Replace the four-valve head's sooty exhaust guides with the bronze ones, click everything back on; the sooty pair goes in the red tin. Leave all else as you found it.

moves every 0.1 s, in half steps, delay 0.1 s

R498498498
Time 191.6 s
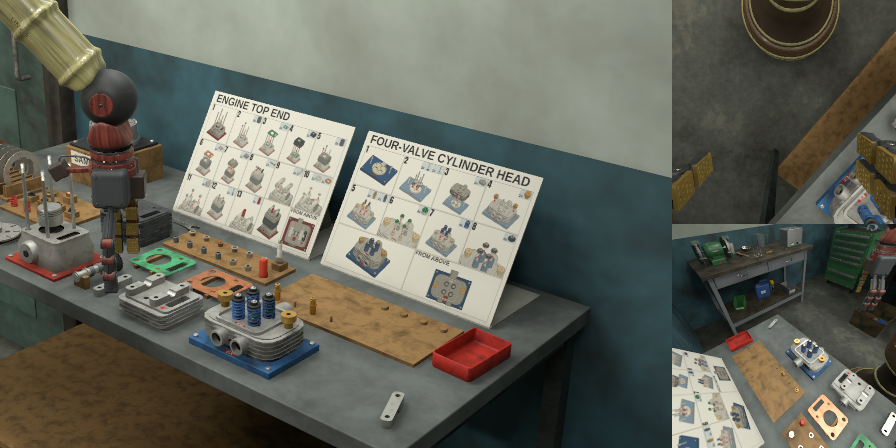C522 R423674612500600499494501600132e344535619

B503500500
B510501500
B519502500
B528503500
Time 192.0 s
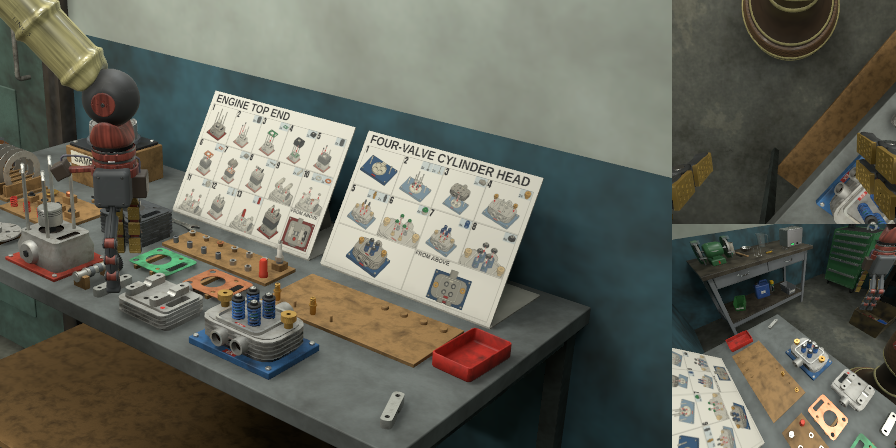C522 R425674612500600499494501600132e346535619

B535504500
B539504500
B539504499
B537504499
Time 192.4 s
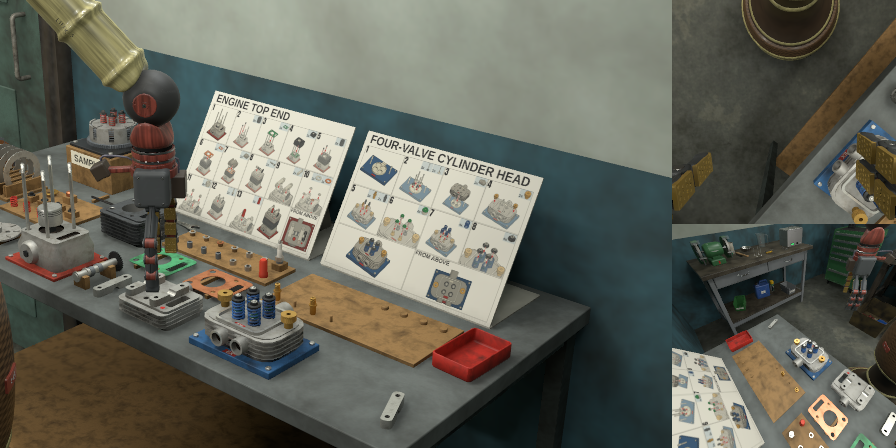C522 R438674614500600499494501600132e359535621

B532503500
R494494500 B525502500
B515501500
hold
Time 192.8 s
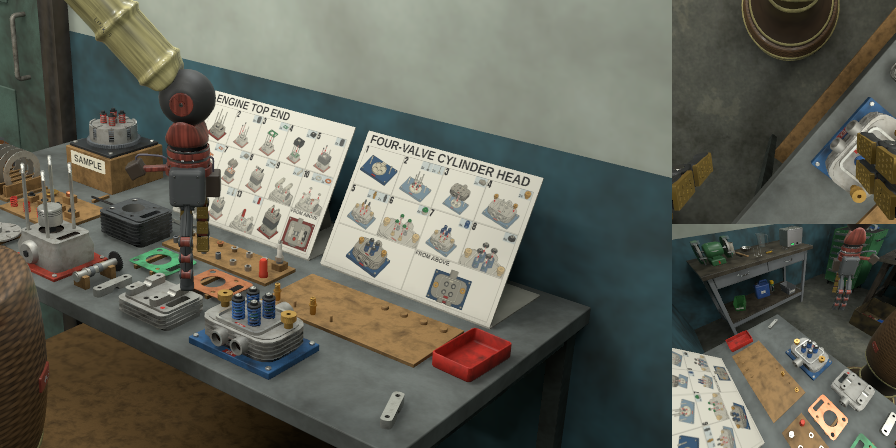C522 R451674616500600499495501600132e371535623

hold
hold
hold
hold
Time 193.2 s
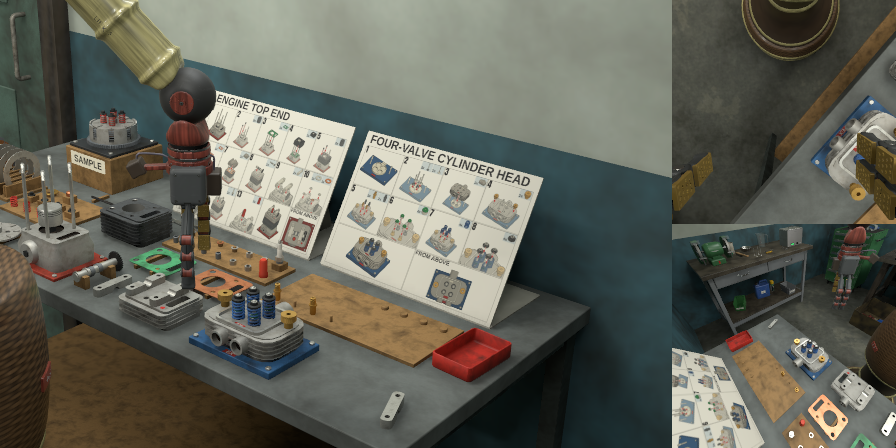C522 R451674616500600499495501600132e372535623

hold
hold
hold
R500500508500478500460
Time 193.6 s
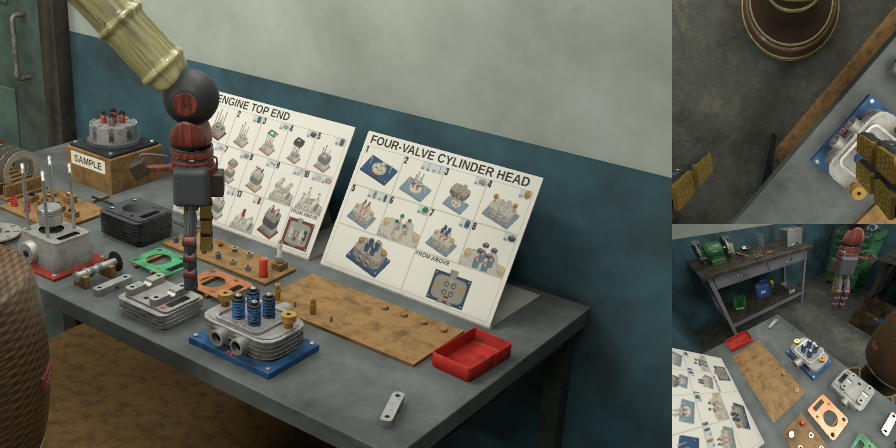C522 R452674616500600499495501600132e373535623

R505506520500454500460
R511512536500442500460
R512516546500442500500
R514520558502442498500
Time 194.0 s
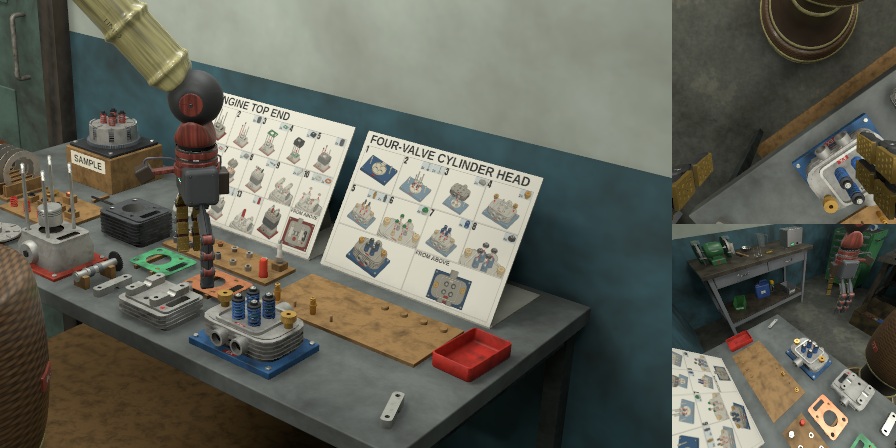C522 R453676621499600499465501594130e375536624

R516524565502442498460
R518524567502442498460
R518526569502442500460
R518526569502442500460
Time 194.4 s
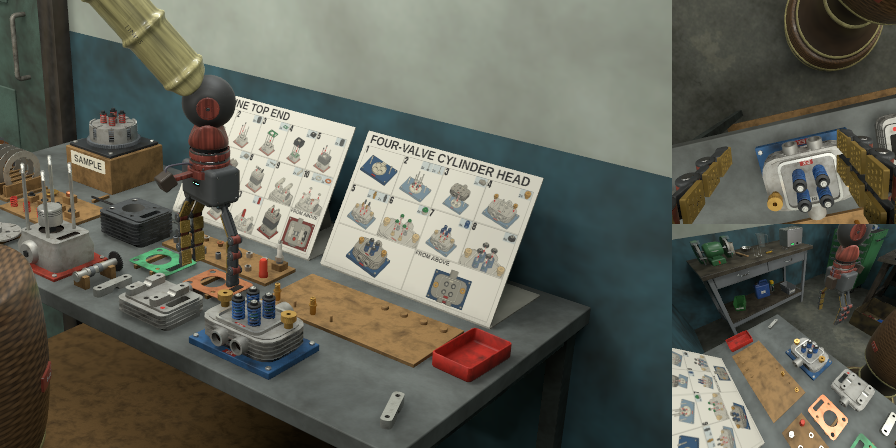C522 R457681634500600499430501572098e381538628

R518528567502442498460
R518528567502442498460
R516526565502444498460
R516526559502444500464
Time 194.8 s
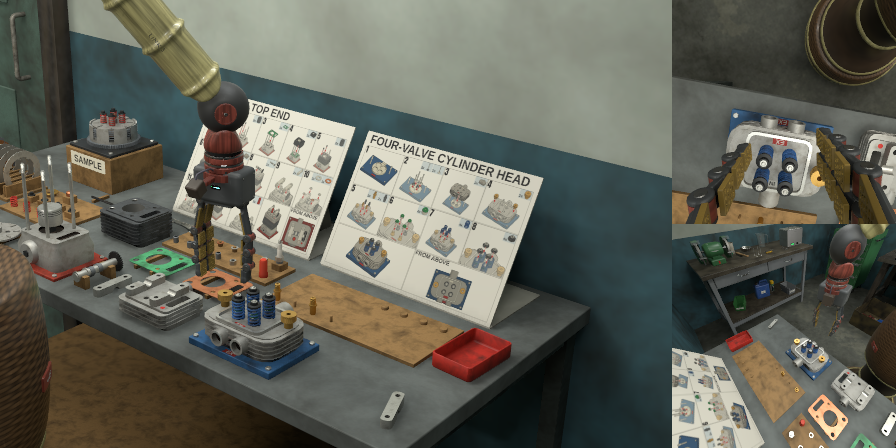C522 R461688649500600499407500538062e388542634

R514524550502442500500
R509524536502442500500
R505518524502446498500
R502510510502464498500
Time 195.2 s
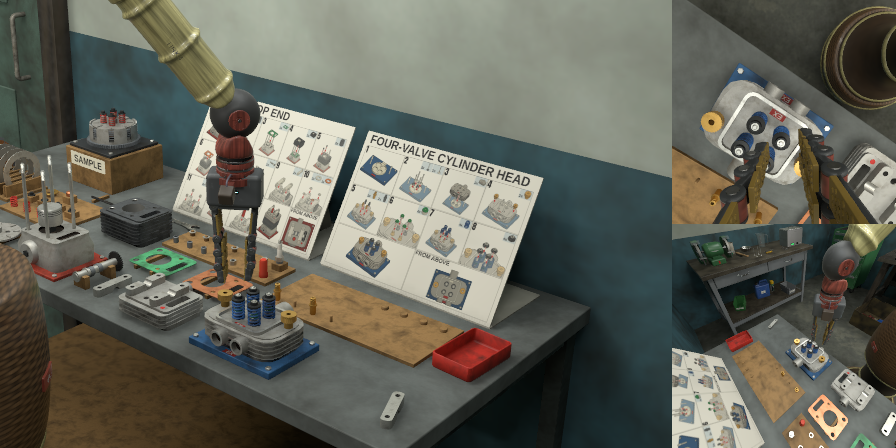C522 R464693658500600499400500498030e394546640

hold
R498498498
hold
hold
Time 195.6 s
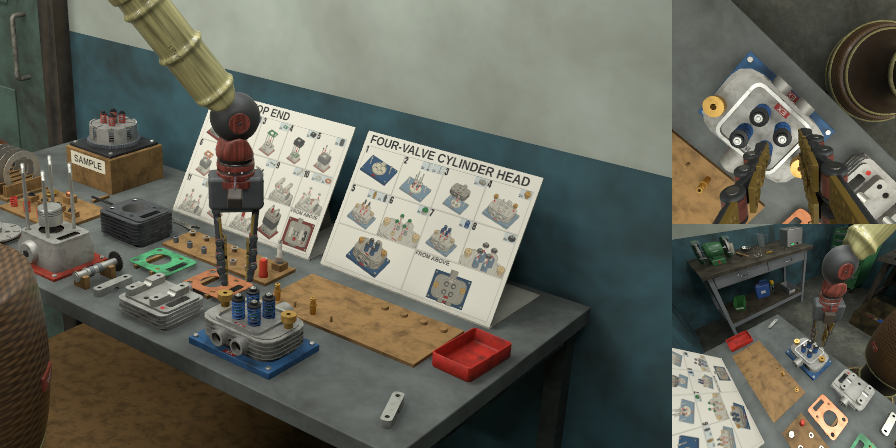C522 R464694659500600500401500487030e395547640

hold
R498496498
R496494496
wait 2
R498496498
